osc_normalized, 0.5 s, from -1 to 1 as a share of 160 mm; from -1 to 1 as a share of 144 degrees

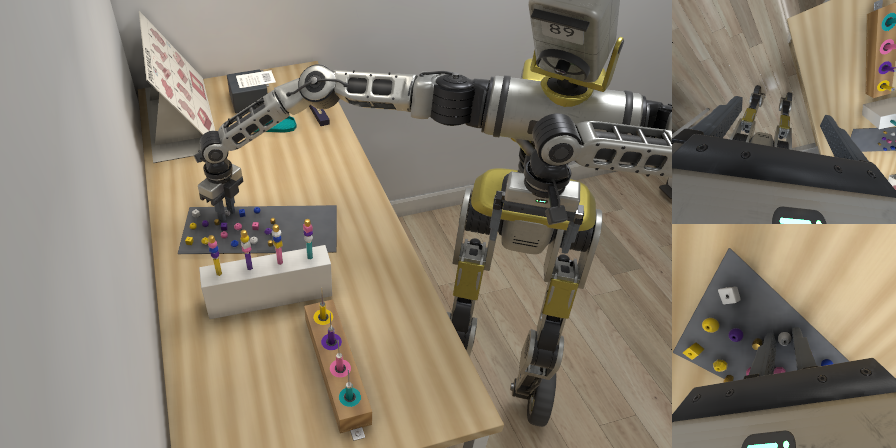R 162 -752 17, 0 0 -100, -95 32 0, 24. L 402 -33 340, 0 0 -100, 0 -100 0, 110. Base. Camera 1224 -125 1113, -69 -21 -69, -28 96 -2

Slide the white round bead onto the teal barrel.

[0.004, 0.010, -0.006, 0.000, 0.000, 0.000, 0.56, 0.000, 0.000, 0.000, 0.000, 0.000, 0.000, -1.00, 0.000, 0.000, 0.000]
